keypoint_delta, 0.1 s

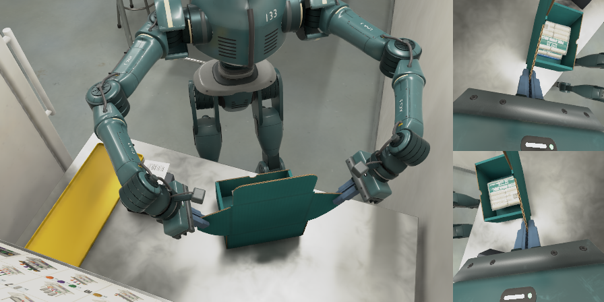R -64 805 396, 52 84 11, 19 1 -98, 2. L 261 807 457, -53 85 -9, -19 -2 98, 2. Base. Camera 1005, -1 80 60, 100 1 0

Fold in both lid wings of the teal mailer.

R500500500499500505501500496 L501500500498500503500500494
